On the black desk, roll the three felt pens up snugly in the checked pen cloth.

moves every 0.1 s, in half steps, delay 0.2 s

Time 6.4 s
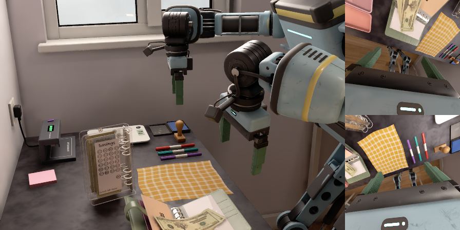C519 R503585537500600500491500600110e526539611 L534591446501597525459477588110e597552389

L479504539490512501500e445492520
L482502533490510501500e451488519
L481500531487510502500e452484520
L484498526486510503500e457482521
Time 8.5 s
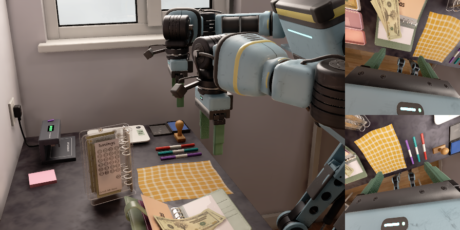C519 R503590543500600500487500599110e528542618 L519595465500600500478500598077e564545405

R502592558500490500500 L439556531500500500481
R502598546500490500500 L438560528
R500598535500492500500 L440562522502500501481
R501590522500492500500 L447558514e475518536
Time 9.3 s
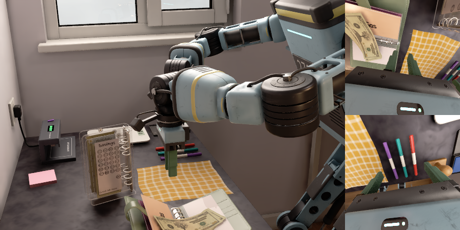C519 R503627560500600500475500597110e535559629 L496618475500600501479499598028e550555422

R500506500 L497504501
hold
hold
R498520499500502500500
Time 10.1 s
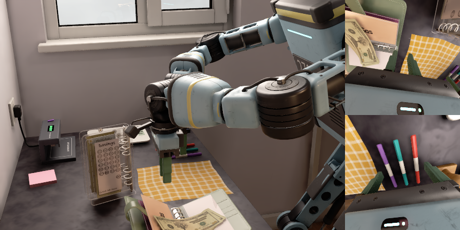C519 R503636560500600500477500597110e536563628 L494620475500600500479500598028e550556423

R500514500500500500479
R501506498
R501502494500500500469
R501500494
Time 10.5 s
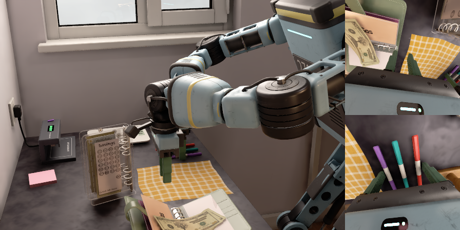C519 R503640560500600500477500597089e536565627 L494620475500600500479500598028e550556423

R501500494500500500473
R502500492
R502500492500500500473
R501500494
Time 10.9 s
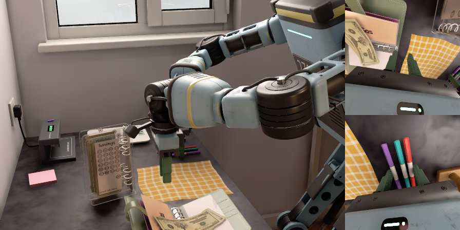C519 R503640558500600500477500597048e536565626 L494620475500600500479500598028e550556423

R501500494
hold
hold
R500500500500500500505
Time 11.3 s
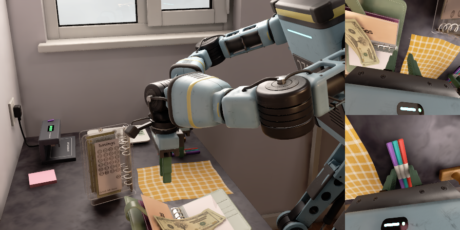C519 R504640557500600500477500597033e536565625 L494620475500600500479500598028e550556423

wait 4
R499484497
R499468490
R498458468
R501462444500502500500
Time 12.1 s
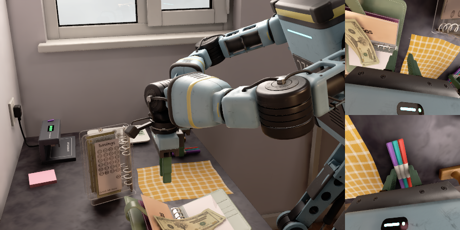C519 R504638557500600500477500597033e535565625 L494620475500600500479500598028e550556423

R501476421
R502492409
R502500405
R501504407
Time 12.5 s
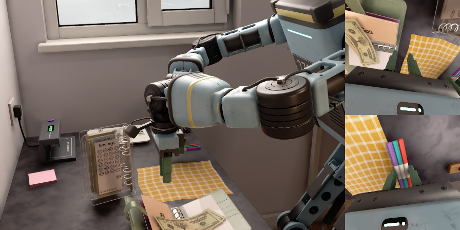C519 R504631541500600500478500597033e531563613 L494620475500600500479500598028e550556423

R499510413
R500516423
R501526444499502502500
R500534469
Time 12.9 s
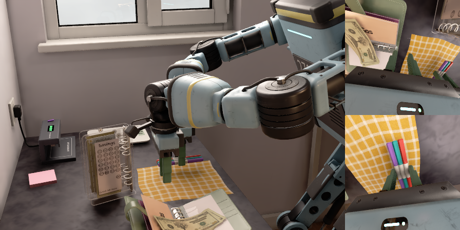C519 R504633524500600500478500597033e529564599 L494620475500600500479500598028e550556423

R500530488
R499518497
R500506500
hold
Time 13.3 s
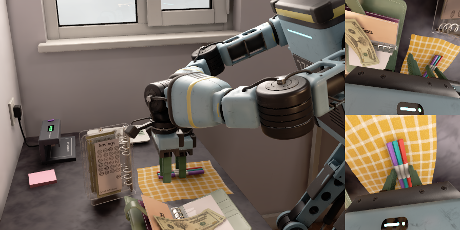C519 R504639518500600500479500598033e530568590 L494620475500600500479500598028e550556423

R500500500
hold
hold
R500500500500500500511
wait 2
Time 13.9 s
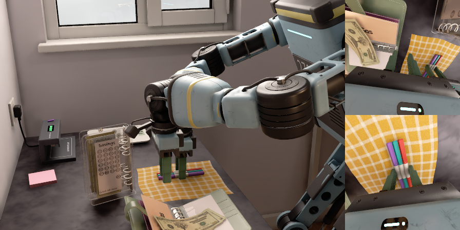C519 R504639518500600500479500598033e530568590 L494620475500600500479500598028e550556423

hold
R500496500
R500484500
R505472503500500500494 L499500502
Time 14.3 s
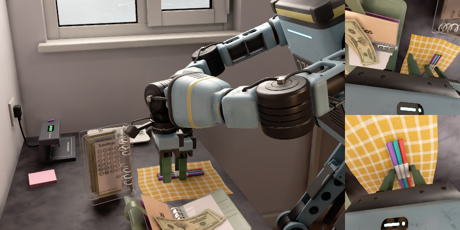C519 R504639518500600500479500598044e530568590 L494620475500600500479500598028e550556423

R527470514 L497502512
R551476529501500498491 L495506527
R561488549 L490514550
R561500561500500500495 L486518569
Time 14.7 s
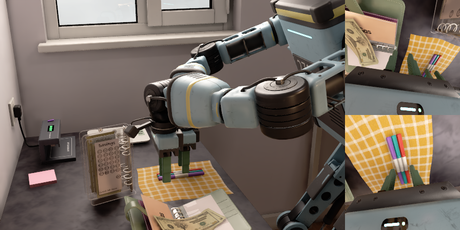C519 R510633521500600500479500598033e529566595 L493621478500600500479500598028e549556425

R546512563 L483522586
R526518558 L480526593
R510518546 L482528599e471512590
R500514531 L481528596e476508593
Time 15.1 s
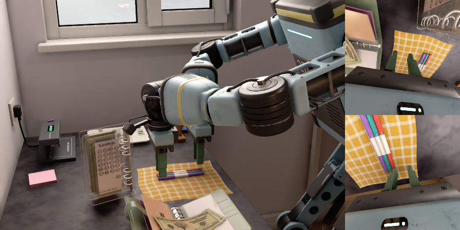C519 R519635534499600500479500598028e531567610 L490625495500600500479500598028e543560440

R496506514 L481526596e482510599
L482528595e488512603
R500500500 L482526587e493510604
L484524577
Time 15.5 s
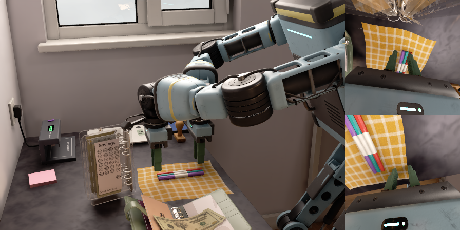C519 R519637538500600500478500598028e532567613 L486631516500600500479500598028e538562461

L487522563
L492516544
L494508522
hold
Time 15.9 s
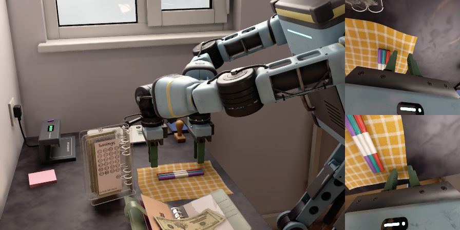C519 R519637538500600500479500598028e532567613 L483636529500600500479500598028e539564480

hold
hold
L500500500501500498500
L501500503
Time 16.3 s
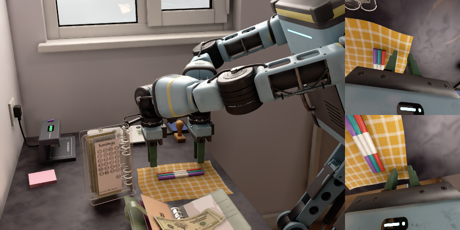C519 R519637538500600500479500598028e532567613 L482636530499600500479500598028e540564481

R500502500 L497506512
R499506502 L496512521
R500516504 L498518518
R498524508 L499522506
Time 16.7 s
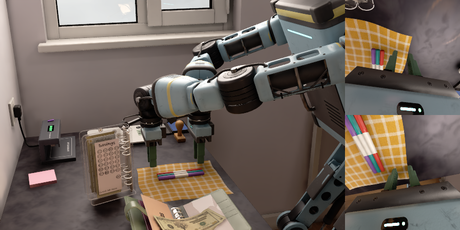C519 R519637538500600500478500598028e532567613 L482637532500600501479500598028e541564486

R499520506 L498518499
R500512504 L500510500
R501510503 L500506500
R501508503 L498506499
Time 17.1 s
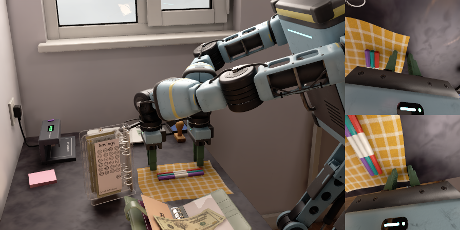C519 R519639539500600499479501598028e533569614 L482641533500600501479500598028e542565490

R501506503 L498508499
hold
L498506499
R499504502503500499491 L498504499500500500491
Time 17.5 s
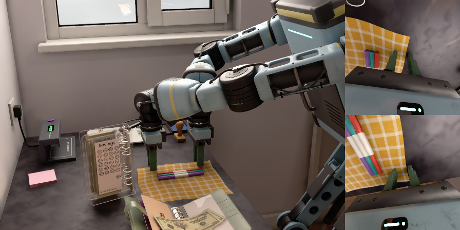C519 R519639539500600499479501598028e533569614 L482641533500600500479500598028e542565490

R501504498 L500504496
R501504494500500500481 L501504494502500501488
R502504489500500500500 L502504489
R503504488500500500472 L501504487500500500495
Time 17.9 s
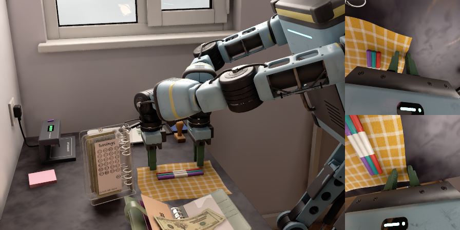C519 R519639538500600500479500598028e533569613 L482641532500600500479500598008e542565488

R502504489 L501504487
R502504492 L503504488
hold
hold
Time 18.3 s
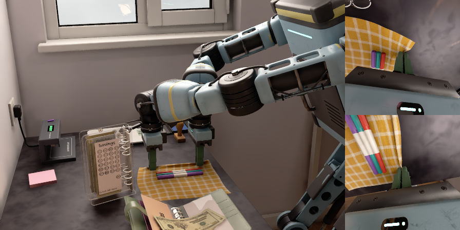C519 R519639536500600499479501598002e532569611 L482641530500600500479500598002e541566484

R501504498
L499504497
R501502498 L500502496
R503490495 L499488490
R505476489 L499472483
R506464475 L503460472
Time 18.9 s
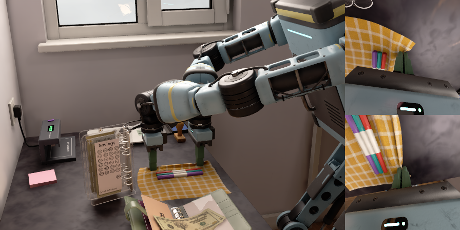C519 R520639536500600500479500598002e532569611 L483641530500600500479500598002e541566482

R510464461 L508462456
R513476445 L513474437
R514490436 L515490425
R515510434 L515514425e508506418
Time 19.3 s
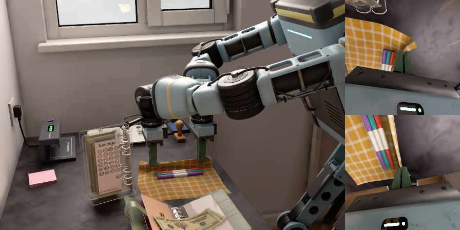C519 R521632529500600500479500598002e530567604 L484633522500600500479500598002e539564467

R514524443500500500510 L513528433500500500510
R508522467 L508522460
R502508489 L504508486
L502502501
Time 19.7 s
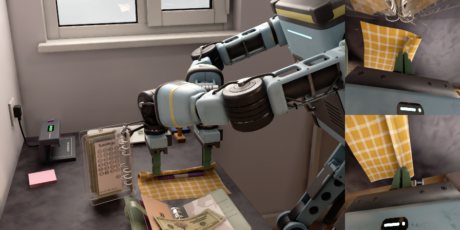C519 R524635517500600500479500598012e530569593 L487636508500600500479500598010e540566454

R501500498500500500512 L501502498500500500512
R502500485 L502502485
R505502468 L507502469
R510502450 L510502452
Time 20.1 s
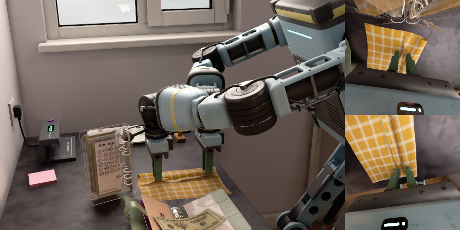C519 R524635516500600500479500598024e530569592 L487637507500600500479500598024e541566452

R514502436500500500503 L512502442500500500503
R516502428 L513502437
R517504426 L513504437
R514506438 L511506448e516494456
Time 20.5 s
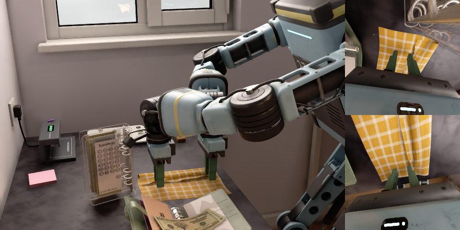C519 R526636504500600500479500598027e532570579 L489637496500600500479500598027e544566442

R511506455 L510506461
R505502477 L505502480
hold
hold
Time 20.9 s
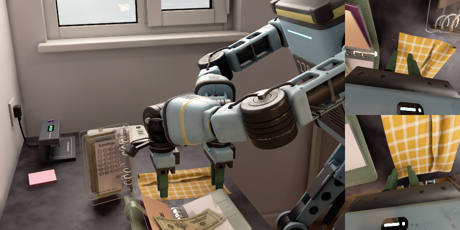C519 R529637493500600500479500598027e535570569 L492638486500600500479500598027e547566434

hold
hold
R500502500 L500502500
R500512496 L498512499
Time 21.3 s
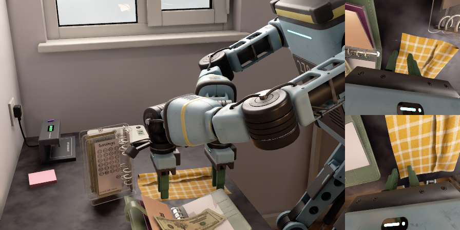C519 R529637492500600500479500598027e535570569 L492638486500600500479500598027e547566434

R502522492 L499522497
R501518494 L501518498
R501510498 L500510500
L500506500
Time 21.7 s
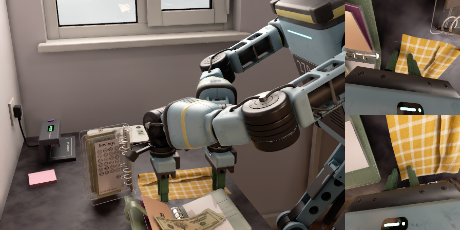C519 R529639491500600500479500598027e536571568 L492641486500600500479500598027e547567435

R500506500500500500492 L500508500500500500492
R500506504 L500508504
R499506509500500500483 L499506506500500500488
R497506512 L498506511
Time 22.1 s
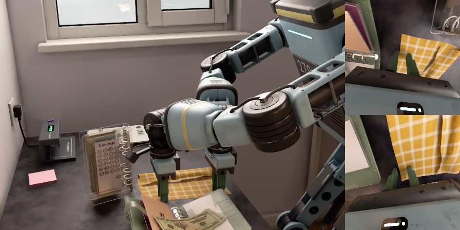C519 R529639491500600500479500598027e536571567 L492641486500600501479499598019e547567435

R497506512498500499477 L498506511498500499495
R497506512 L497506512
R497504512501500498500 L498506511
hold
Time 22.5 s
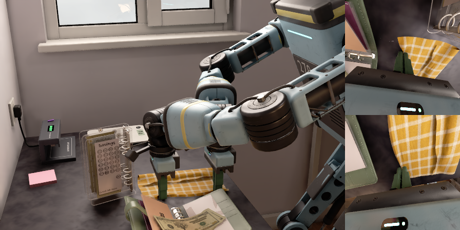C519 R529639493500600499479501598002e535571570 L491641488500600500479500598002e546568437

R500504504
hold
hold
hold
R498492503 L501494503
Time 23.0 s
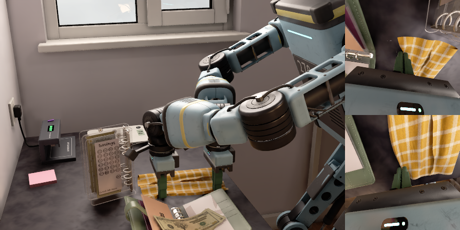C519 R529639494500600500479500598002e535571571 L491641489500600500479500598002e546568438

R498478508 L500480507
R495456516 L496460514
R493442526 L495448523
R491436541 L493444538
R487438555500500500500 L490446550
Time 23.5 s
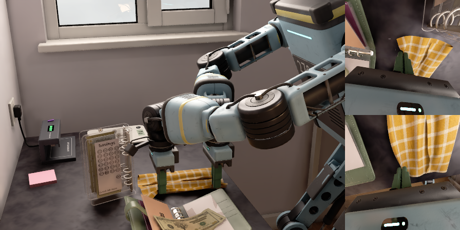C519 R528633497500600500479500598002e532567575 L491635491500600500479500598002e545565438

R484448568 L488454561
R484462577 L486466569e476478558
R484482584 L485484575e479484569
R482500587 L484500577
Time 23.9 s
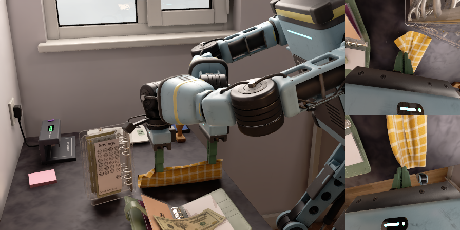C519 R525621509500600500479500598002e528562589 L488625502500600500479500598002e540560448

R481526585 L485522575
R482544578 L484538568
R488560561 L488552554
R491568541 L491560537
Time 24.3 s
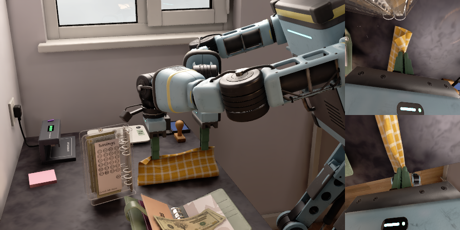C519 R521623528500600500479500598002e529563607 L485626519500600500479500598002e538561466

R496564521 L496556518
R499550506500500500510 L500546504502500501510
R500528500 L499526497
hold
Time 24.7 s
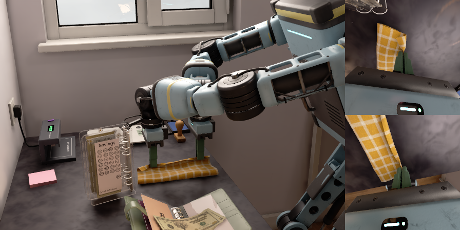C519 R520636535500600500479500598002e532568611 L483638525500600500479500598002e540566475

hold
hold
L500500500
hold
